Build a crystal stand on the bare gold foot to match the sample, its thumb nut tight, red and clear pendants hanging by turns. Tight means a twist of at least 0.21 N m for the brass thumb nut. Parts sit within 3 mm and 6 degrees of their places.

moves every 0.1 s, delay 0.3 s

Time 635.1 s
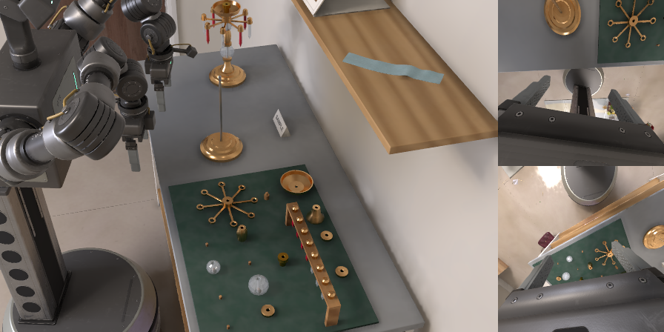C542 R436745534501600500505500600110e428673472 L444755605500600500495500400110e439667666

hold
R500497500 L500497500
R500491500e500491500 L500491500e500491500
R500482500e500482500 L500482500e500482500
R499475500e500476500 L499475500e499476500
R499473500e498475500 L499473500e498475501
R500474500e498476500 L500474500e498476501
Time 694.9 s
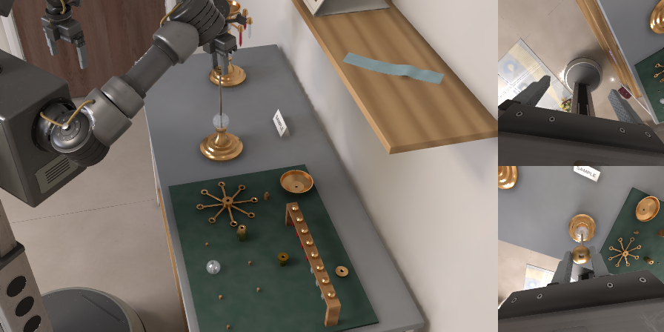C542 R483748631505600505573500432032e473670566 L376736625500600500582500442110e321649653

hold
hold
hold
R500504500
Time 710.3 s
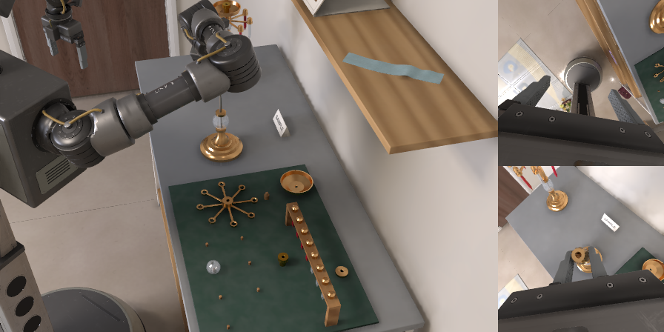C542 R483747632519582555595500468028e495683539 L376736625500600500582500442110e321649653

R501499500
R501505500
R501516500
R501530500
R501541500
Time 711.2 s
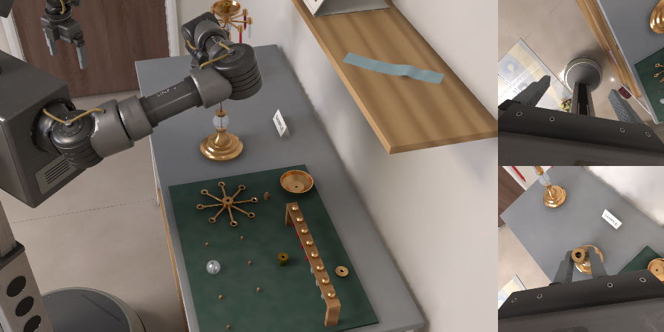C542 R483758632519581555594501467028e497690540 L376736625500600500582500442110e321649653

R500526500
R500519500
R500512500
hold
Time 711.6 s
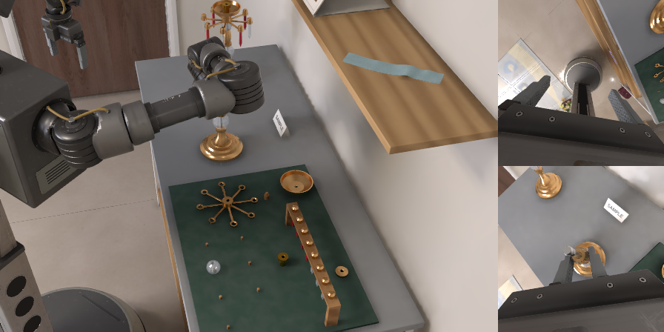C542 R483777632518581555594501467028e499703542 L376736625500600500582500442110e321649653

hold
R500502500499500499516
hold
hold
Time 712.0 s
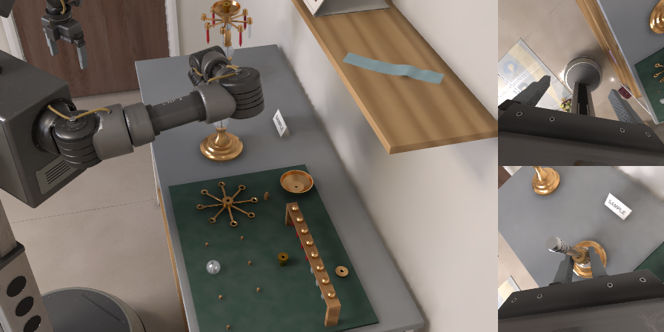C542 R483780632518581555595501467028e499704542 L376736625500600500582500442110e321649653

hold
R500499500500500500500
hold
R500499500
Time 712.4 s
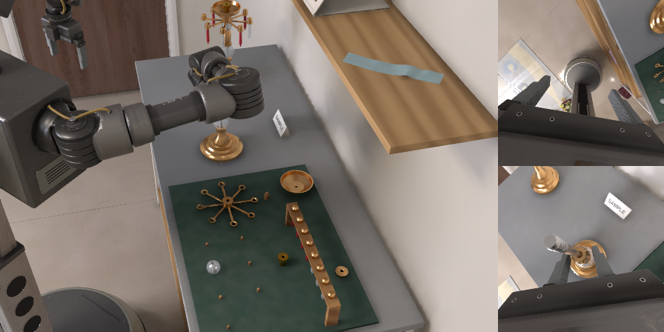C542 R483781632519582555595500467044e498705542 L376736625500600500582500442110e321649653

hold
hold
hold
R498490494
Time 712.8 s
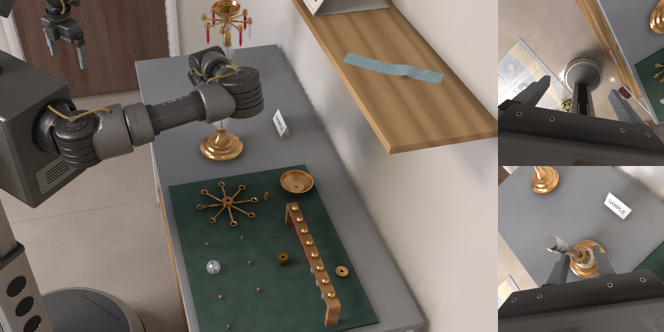C542 R483781632519582555595500467044e499705542 L376736625500600500582500442110e321649653

R496480486
R495473480
R495474476501499500500
R498481469502498499500
R502490460503496499505e511495455
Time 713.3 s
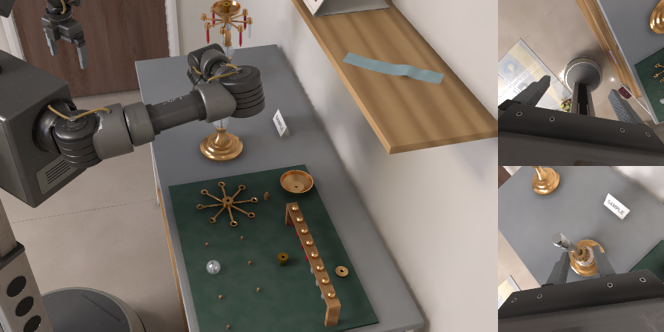C542 R483777630519582555595500467044e499702540 L376736625500600500582500442110e321649653

R507502452504494499500e513508440
R511510445505493499507
R513517442506492499500
R513519443507492499500
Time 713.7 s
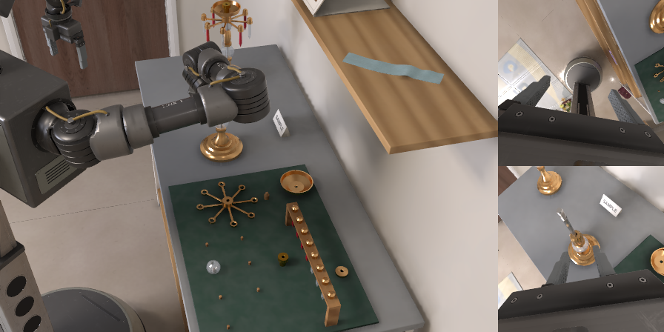C542 R481769618518580557595500470044e502698528 L376736625500600500582500442110e321649653

R512521443506493499500
R511522443505494499504
R509522444505495500500
R508522443504495500500
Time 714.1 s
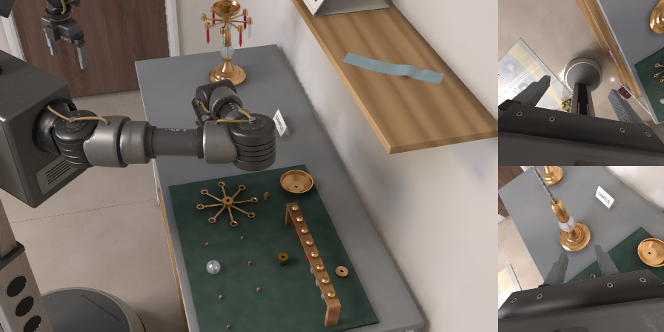C542 R486775595513575565598500480051e504708496 L376736625500600500582500442110e321649653

R506522441
R503521441
R498520441e462498449
R496518440e459496452
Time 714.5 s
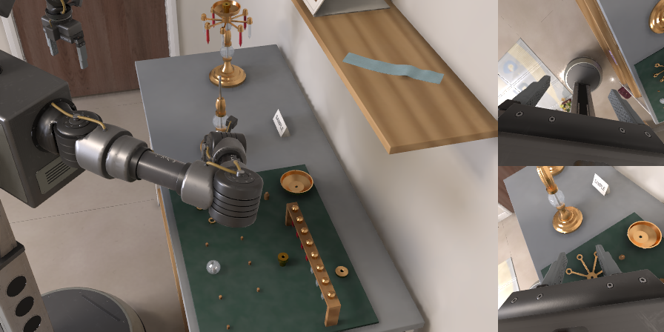C542 R489784572509570571599500487055e493715464 L376736625500600500582500442110e321649653

R494517440501500500500e456495455
R493516439e456492459
R491515439e455492464
R490513439e455490469
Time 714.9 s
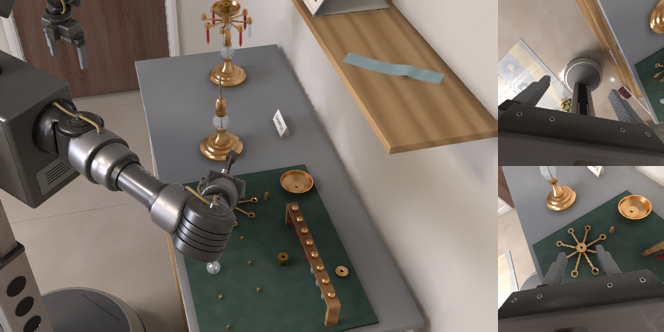C542 R489793545509570571599500488055e473714438 L376736625500600500582500442110e321649653

R490513439e456488472
R489514440e461489479
R490514442e466488483
R490513447e473491489
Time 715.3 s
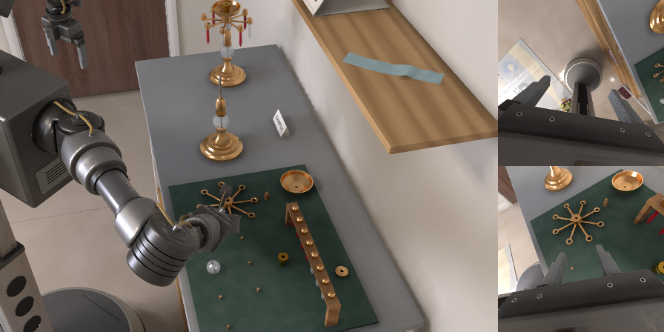C542 R485798524509569572599500488055e459711428 L376736625500600500582500442110e321649653

R492512456e478494491
R494508470e486498495
R497504484e494498498
R499502494e498498499
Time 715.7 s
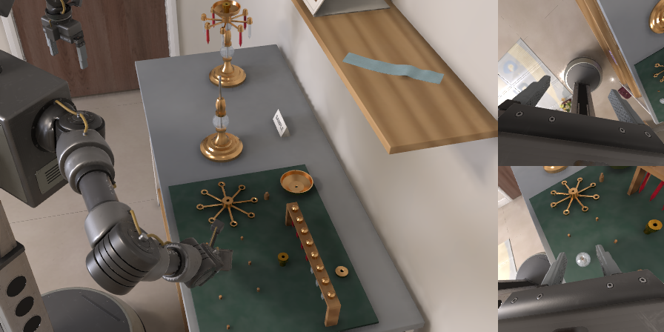C542 R481803500509569572599500488055e445707421 L376736625500600500582500442110e321649653

hold
hold
hold
hold
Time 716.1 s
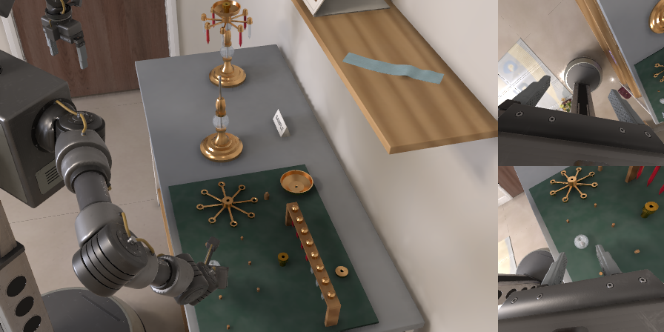C542 R479806492509569572599500488055e441706420 L376736625500600500582500442110e321649653

R501507507
R502513514
R502515517
R502514515
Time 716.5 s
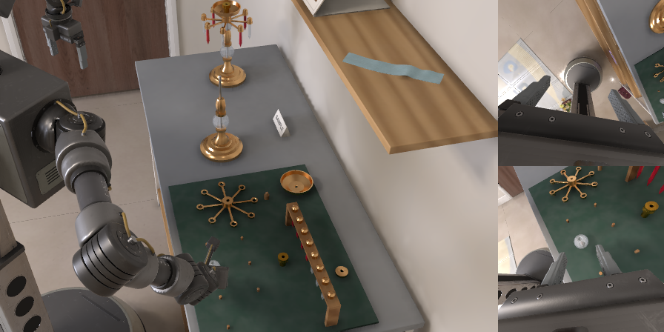C542 R479806492509569572599500488055e441706420 L376736625500600500582500442110e321649653

R501512513
R500511512
R500511511
R501511511
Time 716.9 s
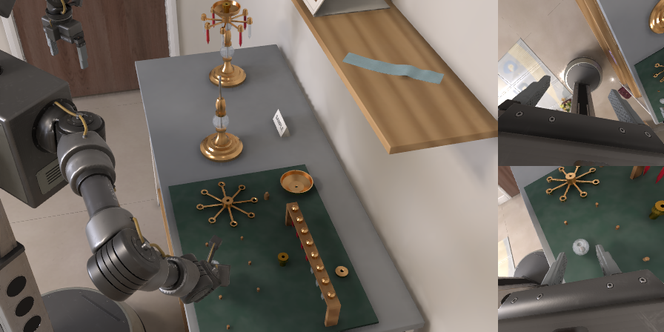C542 R480812499508569572599500488055e446711421 L376736625500600500582500442110e321649653

R502511511
R501510510e506513504
R500506507
hold
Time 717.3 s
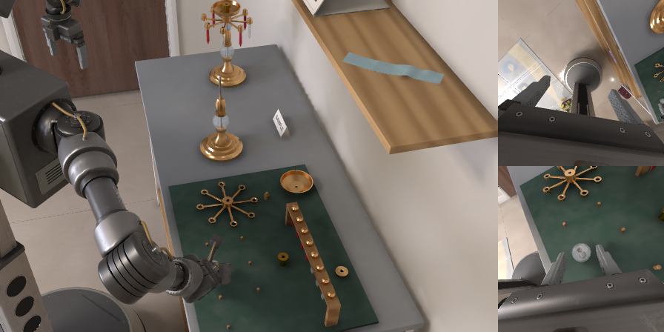C542 R480816503509569572599500488055e450716423 L376736625500600500582500442110e321649653

hold
R500500500500500500460
R500500500500500500460
R500500500500500500460
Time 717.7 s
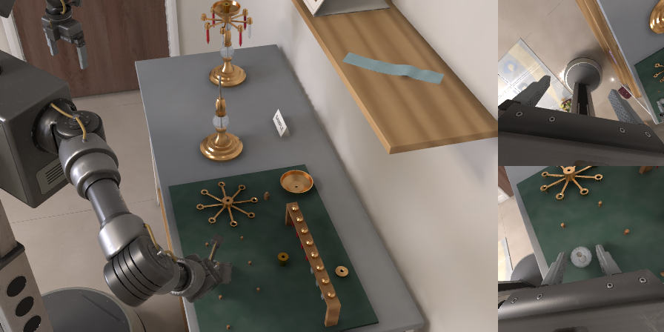C542 R481818505509569572599500488055e451720424 L376736625500600500582500442110e321649653

R500500500500500500461
hold
hold
R500489501
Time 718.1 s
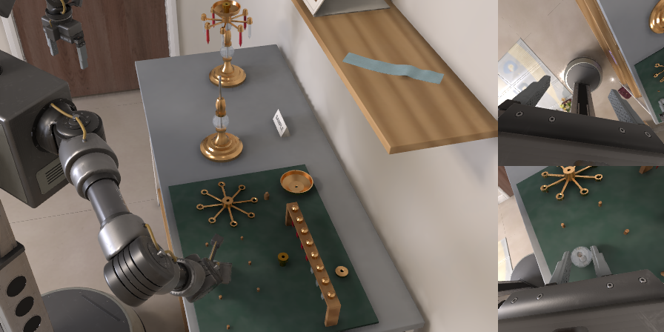C542 R481819505509569572599500488036e451720424 L376736625500600500582500442110e321649653

R500477503
R502470512
R503470524
R507469540e516495508
R509471552e527500515
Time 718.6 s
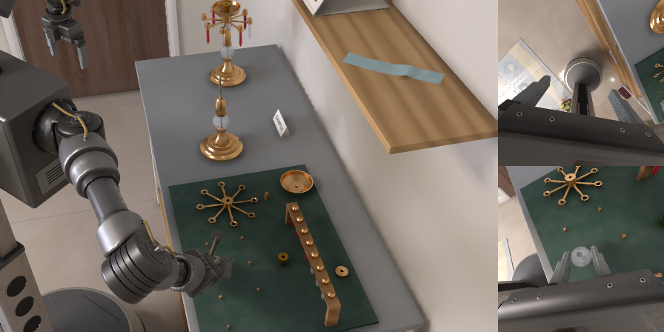C542 R481813506509570571599500488036e451716423 L376736625500600500582500442110e321649653

R511474560e538505524
R511477563e543506529
R511479563e545508535
R510479563
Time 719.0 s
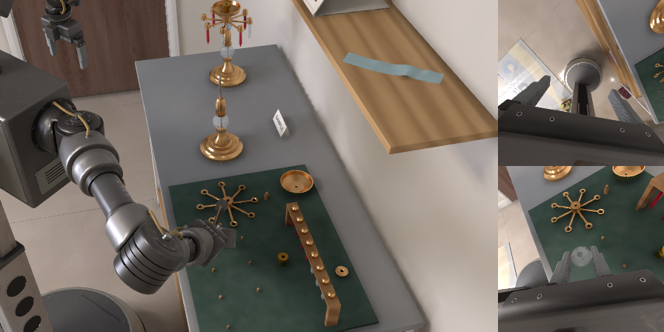C542 R485800526508569572599500488036e461714429 L376736625500600500582500442110e321649653

R508479563
R507477563
R506476562500501500500
R503474562500502500500
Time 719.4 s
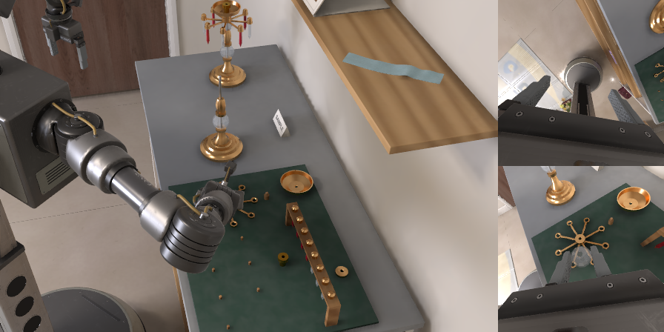C542 R489793548508569572599500488036e475716440 L376736625500600500582500442110e321649653

R498470559500504500500
R494465557500504499500e528485562
R491461554500505499500
R491457552500506499500
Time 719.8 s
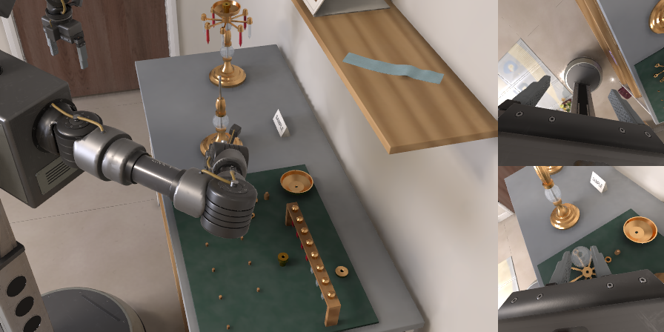C542 R491783573509569571599501487036e491716461 L376736625500600500582500442110e321649653

R490456550500507500500
R490456549500507500500
R489457550500507500500
R490460552500507500500e493459567
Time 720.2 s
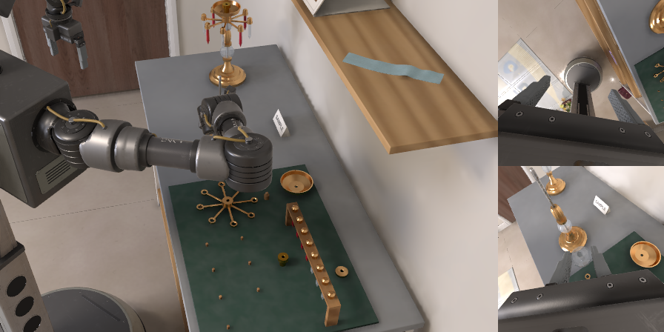C542 R488767594515569571598500479036e502708486 L376736625500600500582500442110e321649653

R491467554500505500500e488464564
R493476553500504500500
R495487546
R497495534
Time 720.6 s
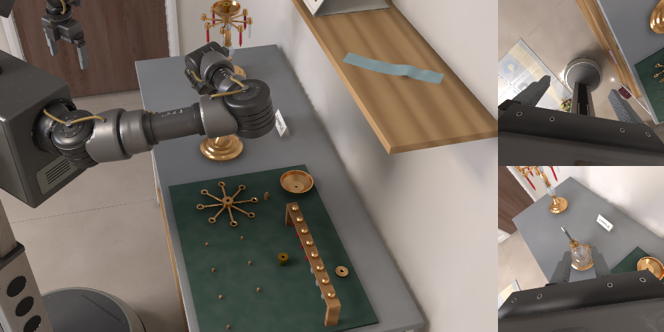C542 R485751615521569569596500470036e503694512 L376736625500600500582500442110e321649653

R499499518
hold
hold
hold
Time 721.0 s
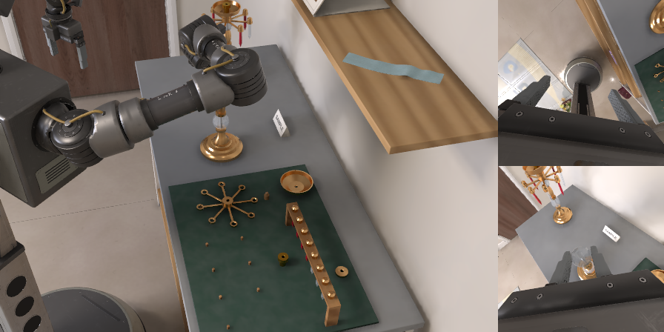C542 R483746633523570568595500468036e498687533 L376736625500600500582500442110e321649653

R500500500
hold
hold
hold
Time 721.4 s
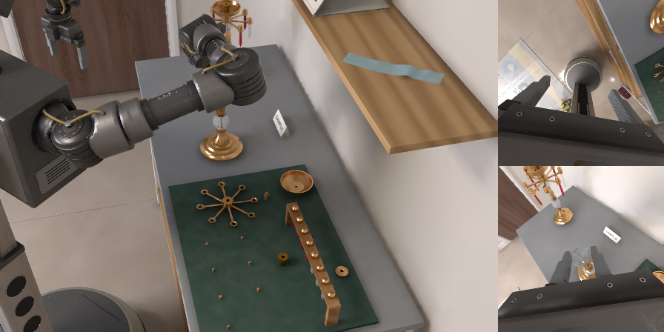C542 R483746632523569568595500468036e498687533 L376736625500600500582500442110e321649653

hold
R500504500
R500508500
R500511500
R500510500
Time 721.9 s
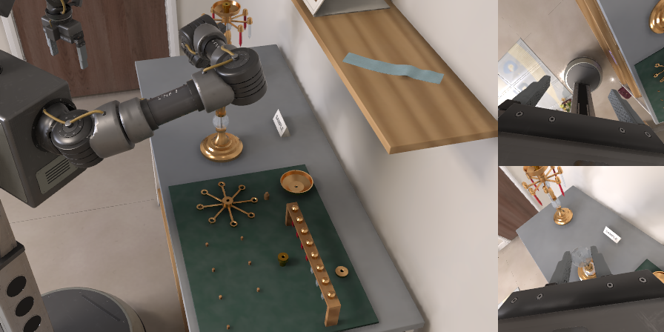C542 R483746633523569568595500468036e498687533 L376736625500600500582500442110e321649653

hold
hold
hold
hold
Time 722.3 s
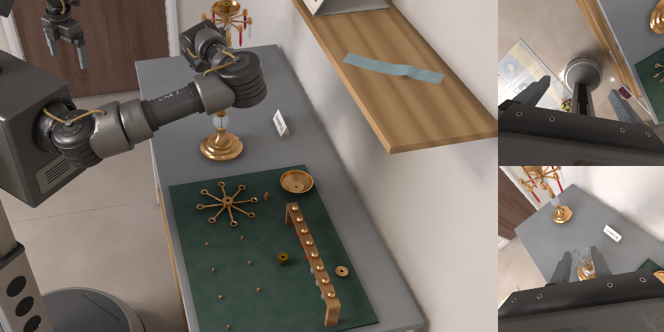C542 R483750633523569568595500468036e499689533 L376736625500600500582500442110e321649653

hold
R500510500
R500521500
R500533500
R500536500e503521504
R500533501e502518504
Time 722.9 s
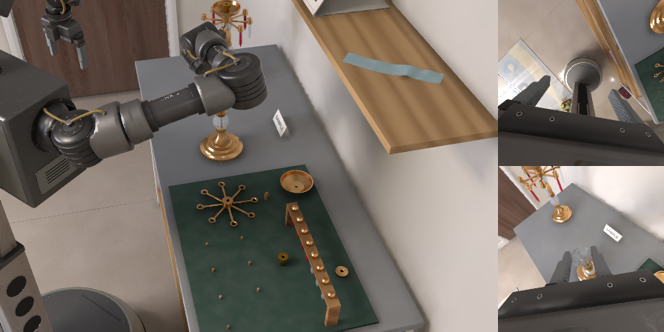C542 R483752633523569568595500468036e499690533 L376736625500600500582500442110e321649653

R500525501
R499517500
R500512500
R500507500
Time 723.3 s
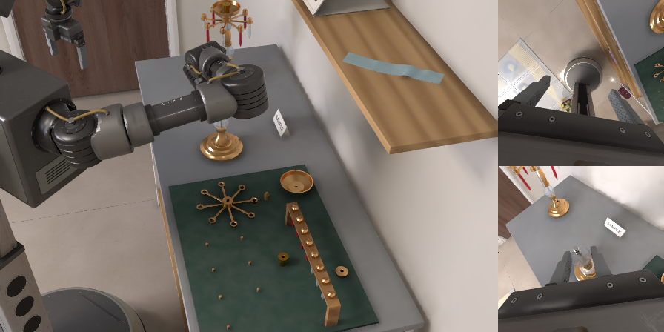C542 R483765632523569568595500468036e500698535 L376736625500600500582500442110e321649653

hold
hold
hold
R500503500499500500516
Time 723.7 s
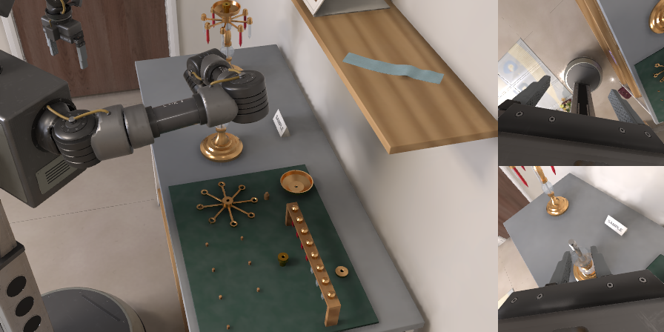C542 R483769632523569569595500468036e501702535 L376736625500600500582500442110e321649653

hold
hold
hold
hold
hold
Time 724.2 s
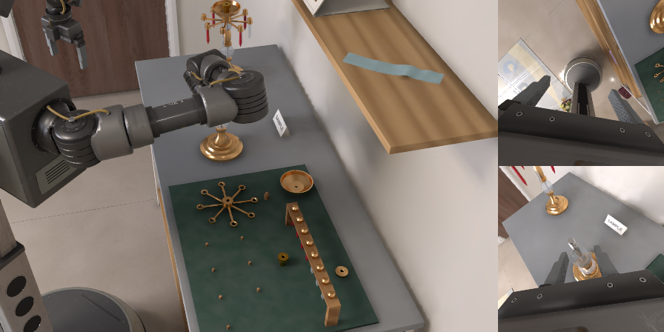C542 R483770632523569568595500468052e501702535 L376736625500600500582500442110e321649653

hold
hold
R497491492
R494483483
R493480474498501500500
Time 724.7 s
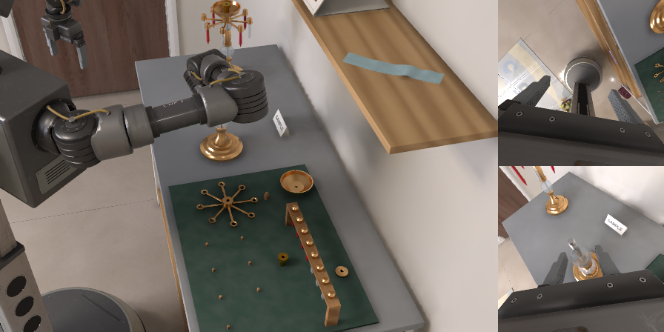C542 R483770632523569568595500468052e501702535 L376736625500600500582500442110e321649653

R495486467496502501500
R498498457490503504500
R502512447485503506500e501485479
R506525441480504507500e502492480
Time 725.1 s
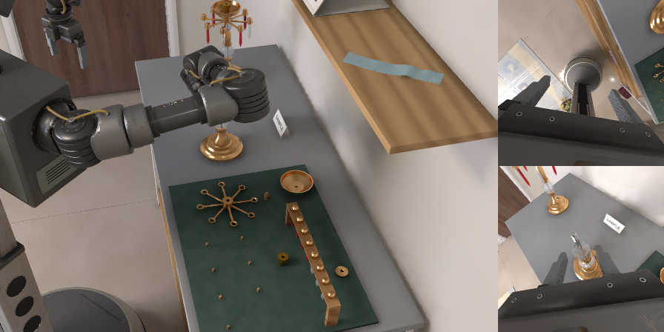C542 R482765627523570568595500468052e501698531 L376736625500600500582500442110e321649653

R508535440479504507500e504503480
R509541444479504508500e504509484
R511546445479504509497
R512547448479504509500
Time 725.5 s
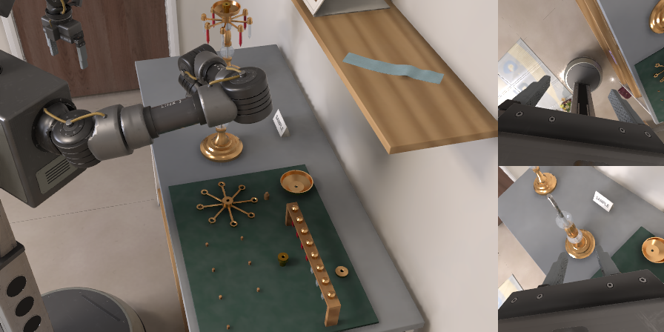C542 R482768607521582553593500464052e502693523 L376736625500600500582500442110e321649653

R511546449480503508500
R510545450480503508500
R509541454482502508500
R507533463486502506500
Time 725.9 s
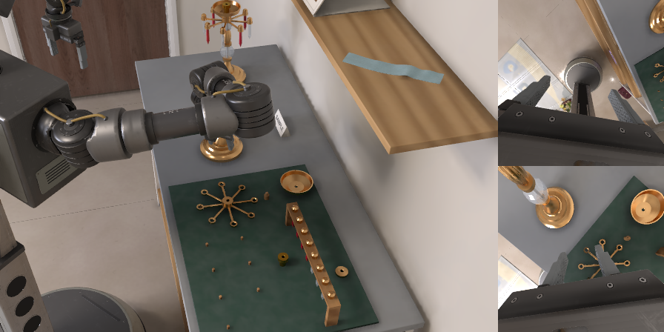C542 R485785585512595528591500459049e504699516 L376736625500600500582500442110e321649653

R504523474491501504500
R502513486
hold
hold
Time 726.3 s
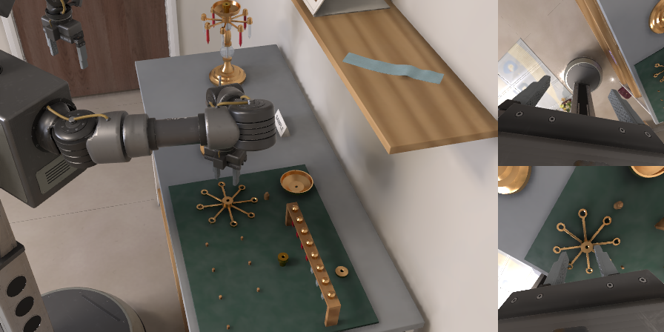C542 R489802567502600504590500456049e505706513 L376736625500600500582500442110e321649653

hold
hold
R500509501
R500519501e500506507
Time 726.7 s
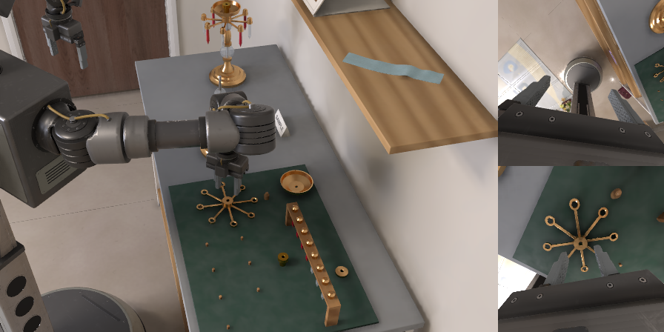C542 R489805564500600500589500455049e505708512 L376736625500600500582500442110e321649653

R500525501e500511508
R500523501
R500520500
R500515499
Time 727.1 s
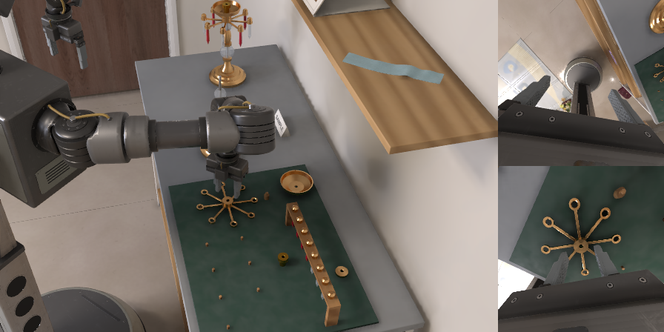C542 R489810564500600500589500455049e505709514 L376736625500600500582500442110e321649653

R500509499
hold
hold
R499500500500500500460
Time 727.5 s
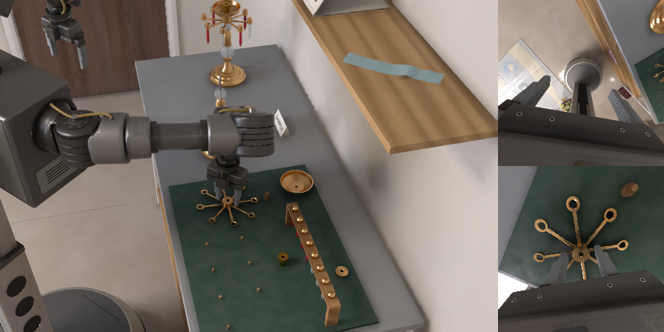C542 R489818564500600500589500455049e505714516 L376736625500600500582500442110e321649653

R499500500500500500460
R500500500500500500460
R500499500500500500460
R500499500500500500468
hold
